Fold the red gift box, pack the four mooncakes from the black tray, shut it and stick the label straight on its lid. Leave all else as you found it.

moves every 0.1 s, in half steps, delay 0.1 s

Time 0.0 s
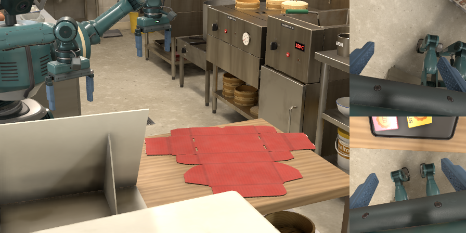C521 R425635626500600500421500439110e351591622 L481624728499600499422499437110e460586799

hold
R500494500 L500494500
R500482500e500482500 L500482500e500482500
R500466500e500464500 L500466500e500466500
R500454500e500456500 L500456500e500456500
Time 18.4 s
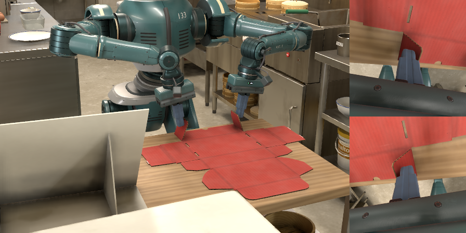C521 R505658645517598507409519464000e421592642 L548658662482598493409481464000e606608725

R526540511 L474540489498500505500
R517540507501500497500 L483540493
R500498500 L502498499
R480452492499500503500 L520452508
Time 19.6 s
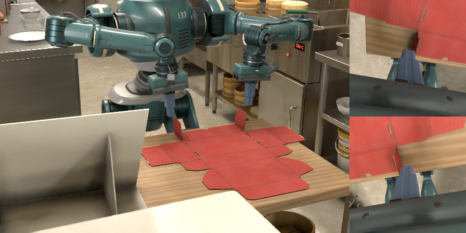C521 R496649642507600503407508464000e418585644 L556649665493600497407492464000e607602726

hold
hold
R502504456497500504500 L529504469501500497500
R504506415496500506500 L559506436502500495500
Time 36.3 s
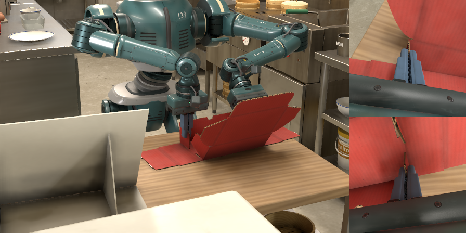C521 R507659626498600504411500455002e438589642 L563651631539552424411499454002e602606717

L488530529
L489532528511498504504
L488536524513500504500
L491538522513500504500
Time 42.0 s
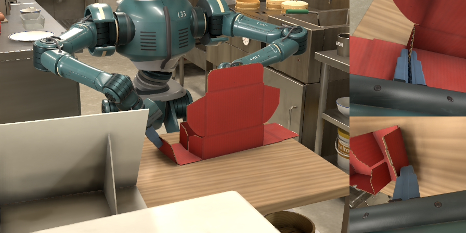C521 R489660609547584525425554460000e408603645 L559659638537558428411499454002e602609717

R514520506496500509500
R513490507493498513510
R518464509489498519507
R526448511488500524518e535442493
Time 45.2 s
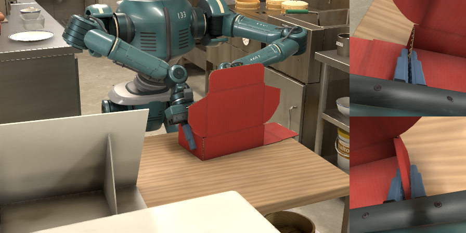C521 R515663613527582450412500453010e432586643 L559659638537558428411499454002e602610717

R504504494501502502495
R504504494501502502495
hold
hold
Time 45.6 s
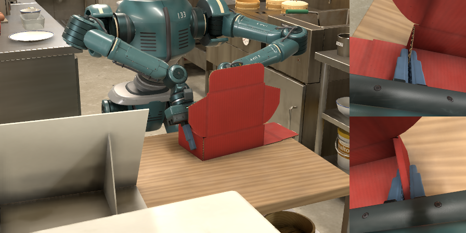C521 R515663612528582450412500452008e432586643 L559659638537558428412499453002e602610717

hold
R503512496500504500507
R502520495
R502528495
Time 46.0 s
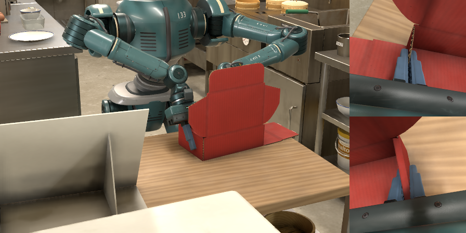C521 R515663612527582450412500452009e432586643 L559659638537558428411499453002e602610717

R500534496501502502507
R498538496
R498540496
R498540496
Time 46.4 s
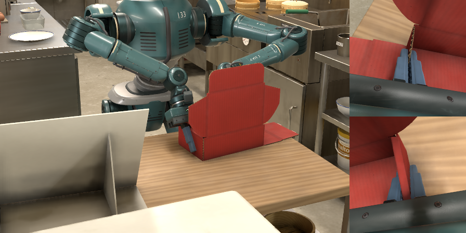C521 R515665612528582449412500453010e433587642 L559659638537558428411499454002e602610717

hold
hold
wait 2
R500528496 L502514499505500502507
R500524496 L502504499505500502510
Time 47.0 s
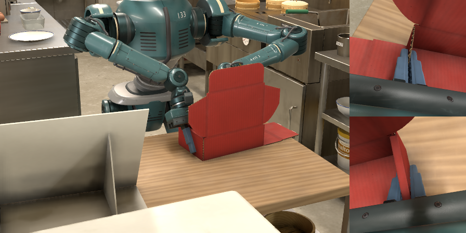C521 R515665612527582450412500453010e433588642 L559659638537558428411499454002e602610717

R499522494 L502502499504500500508
L500494500
L493452508502498499503
L493416517503498501500e507452505
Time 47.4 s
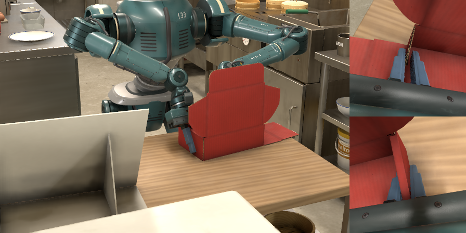C521 R515665612527583450412500453010e433587642 L559659639537560429411500454011e602609718

L516434528518500509500
L549474538537500519497
L570504545549498526500
L578518548553498529500
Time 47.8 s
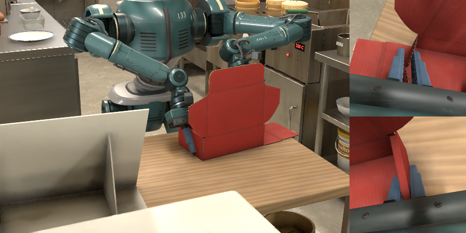C521 R515665612527582450412500453010e433587642 L563646646532572438411500453013e606600725

L580520551557500532497
L581520553557500532500
L578516552555500533497
L573516550553500529500e503498510
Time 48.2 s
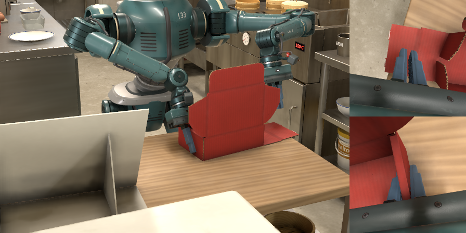C521 R515665612527582450412500453010e433587642 L581649657514596475412500453005e612598737

L544510529531500518500e499494498
L515504508512500505500
hold
hold
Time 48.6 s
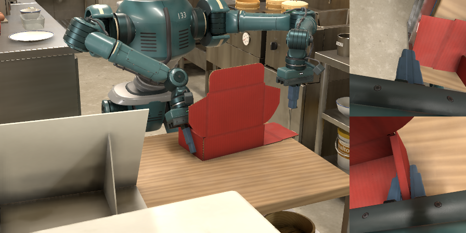C521 R515665612527582450412500453010e433588642 L591651665500600500412500453000e612598738

L501502497500500500500
hold
L499528498
L499570498500496500500
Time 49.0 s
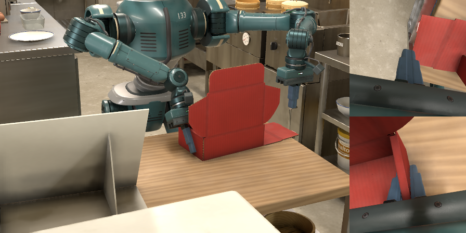C521 R515665612527582450412500453010e433588642 L591651664500600499412500453000e612598738

L500588500
L497574499500498500500
L493546495
L486522489
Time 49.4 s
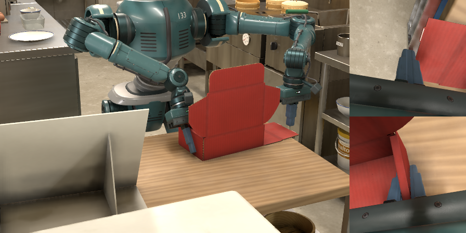C521 R515665612527582450412500453010e433588642 L590667665500600500413500451000e612604738

L486502489
L492490493
L492478493496500506500
L491470491489500519500
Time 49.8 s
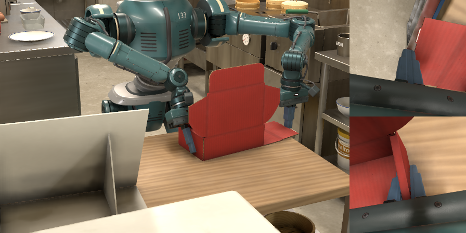C521 R515665612527582450412500453010e433588642 L589667664500600500413500451000e611604736

L486466489485500528500
L482466487482500531500
L476470483481500534500
L472474481481500534500e506500524
